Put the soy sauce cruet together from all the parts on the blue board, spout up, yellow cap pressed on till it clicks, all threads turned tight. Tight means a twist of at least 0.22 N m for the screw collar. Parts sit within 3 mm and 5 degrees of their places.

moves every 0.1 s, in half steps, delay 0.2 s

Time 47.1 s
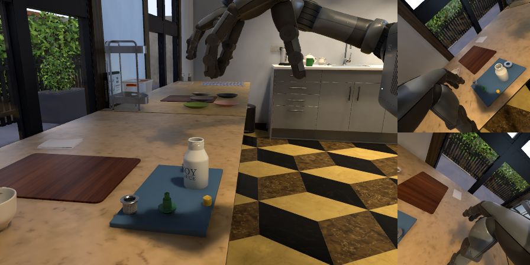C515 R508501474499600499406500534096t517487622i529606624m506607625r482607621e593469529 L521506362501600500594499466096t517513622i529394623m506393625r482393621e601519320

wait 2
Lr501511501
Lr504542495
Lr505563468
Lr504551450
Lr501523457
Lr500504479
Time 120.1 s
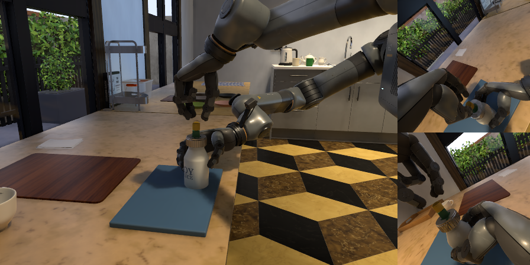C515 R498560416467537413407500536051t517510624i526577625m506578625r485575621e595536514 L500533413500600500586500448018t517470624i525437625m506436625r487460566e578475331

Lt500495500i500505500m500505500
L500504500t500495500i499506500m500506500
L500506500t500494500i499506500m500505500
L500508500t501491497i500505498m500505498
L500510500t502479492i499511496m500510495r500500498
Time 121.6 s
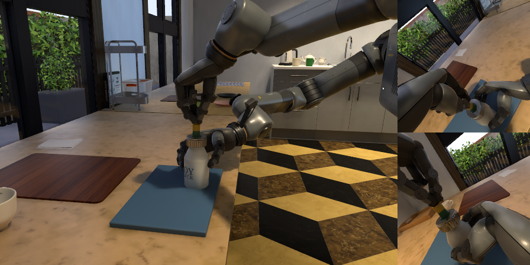C515 R498560416467537413407500536051t517510624i526578625m506578625r485575621e595536514 L500535414498600500585502448000t516457623i524447625m506451623r487459561e577476331

R494504499 L494504499500500498500
hold
R496504501 Lr500500501
hold
Lt501494498i500504498
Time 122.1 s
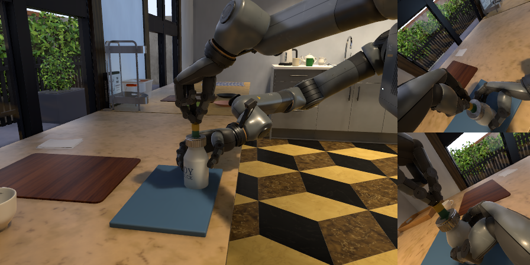C515 R498560415467537413406500535051t518510624i526577625m506578624r485574621e595536514 L499535414498600500585502448000t516458623i524448625m506451623r487459563e577476331

hold
R498502502t500515499i500492499m500496499r500498500 L498500500t501497499i500501499m500497501
Rt499500500i500499500m500499500r500500501 L498486500t500511501i501489501m500485503r500500502
R498500502t500499500i500501500m500501500r500501500 L500464498t501523501i503470501m500469502r500501503
R500498502t500499500i500502500m500502500r500502500 L505440493t500531500i503471500m500469500
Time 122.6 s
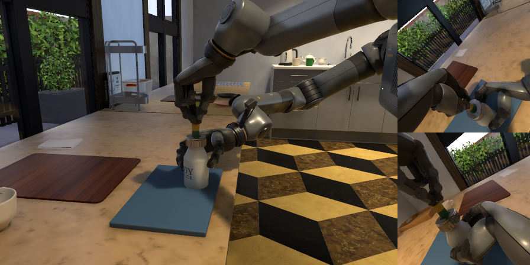C515 R498560415467537413406499535051t518510624i526577625m506578625r485574621e595536514 L499535414498600500585502448000t517458623i524447625m506451623r487459563e577476331

R500496502t500499500i500503500m500503500r500503499 L518432479t500524499i502481499m500479499
R500496500t500499500i500503500m500503500r500503500 L533438459i501492499
R500496500t500494500i501509500m500509500r499512500 L544452442
Rt499490500i501513500m500514500r499516500 L549464435
R503494507t499487500i502516500m500517500r498519500 L544474444
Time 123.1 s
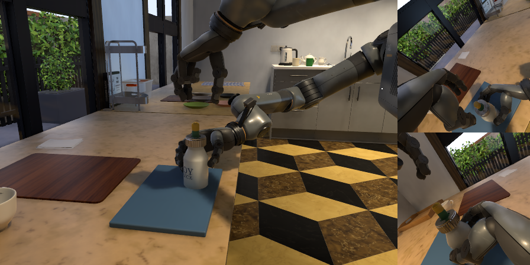C515 R498560416467537413407500536058t518506624i527580625m506581625r485578621e595536515 L503521409498600501585502448057t517489624i527417625m506416625r487460566e585472328

R507490517t499487498i501514500m500517500r498518500 L533484459498500500500
R514482539t500493499 L520490475
R522470561t500497499i500505499
R526456573i500503499
R528442578
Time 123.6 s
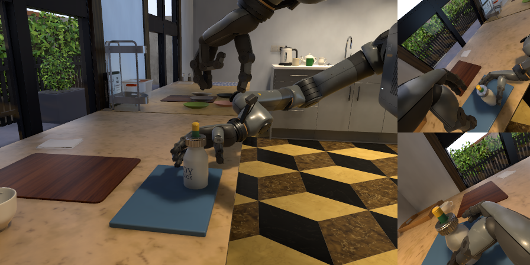C515 R499557420467537413407500536096t517489622i529602625m506603625r482604622e596535519 L513515396498600500585502448059t517491623i527415625m506415625r487460566e602469323

R526430573 L500500500
R525422567
R521428554
R514444539
R508466524
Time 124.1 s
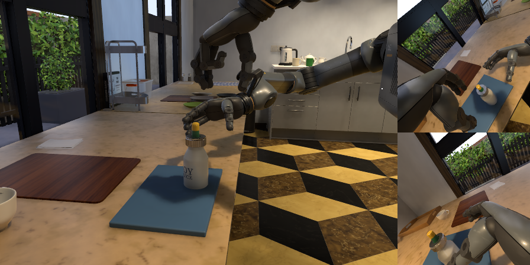C515 R507541439466537414407500536096t517489622i529604624m506605625r482605621e603524539 L513514396498600500585502448059t517491623i527415625m506415625r487460566e602469323

R502484511
hold
R500500500
hold
hold
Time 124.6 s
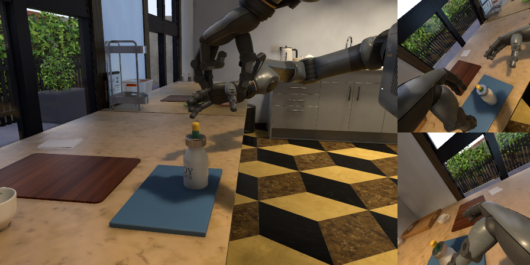C515 R509533445467537413407500536096t517489622i529605624m506605625r482605621e605518545 L513514396498600500585502448059t517491623i527415625m506415625r487460566e602469323

hold
hold
hold
hold
hold
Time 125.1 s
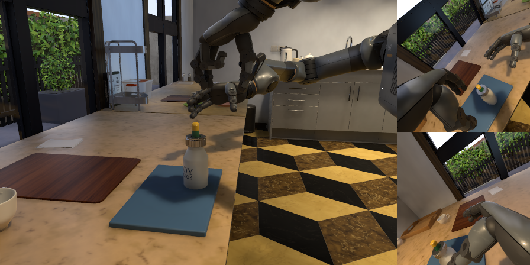C515 R509533445467537413406500535096t517489622i529605624m506605625r482605621e605518545 L513514396498600500585502448059t517491623i527415625m506415625r487460566e602469323

hold
hold
hold
hold
hold
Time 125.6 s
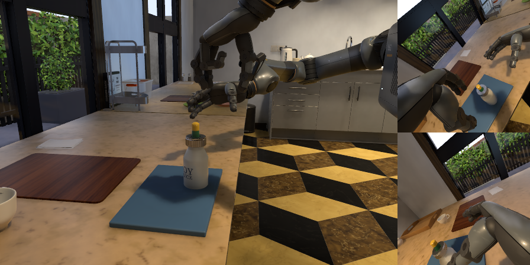C515 R509533445467537413406500535096t517489622i529605624m506605625r482605621e605518545 L513514396498600500585502448059t517491623i527415625m506415625r487460566e602469323

done
